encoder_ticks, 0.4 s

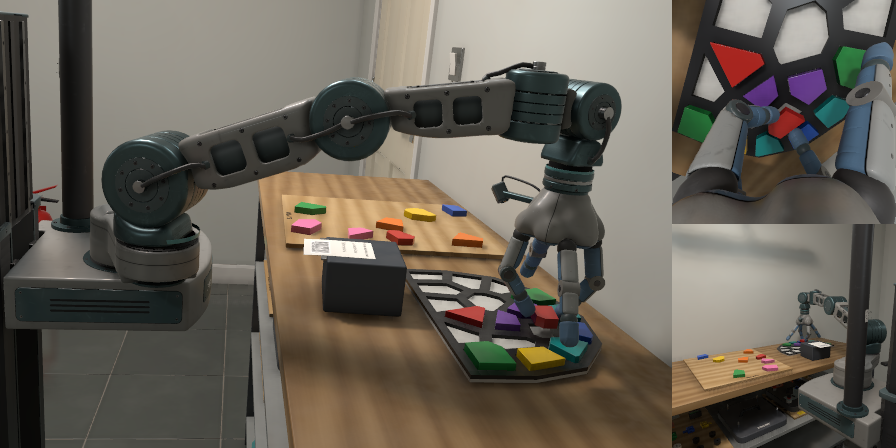R joints 73 -57 60 31 -31 90 28, 619 -266 46, 0 0 -100, 98 -22 0, 25, tips 0 -21 157, 118 0 143, 0 23 157, -114 0 146. Torso joints 520. Base. Camera 187 -1038 359, 17 95 -26, 98 -15 9
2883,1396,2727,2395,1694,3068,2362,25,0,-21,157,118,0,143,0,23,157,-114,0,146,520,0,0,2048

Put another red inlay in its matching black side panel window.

2894,1383,2753,2369,1689,3068,2363,10,0,-19,156,118,0,144,0,20,156,-114,0,146,520,0,0,2048
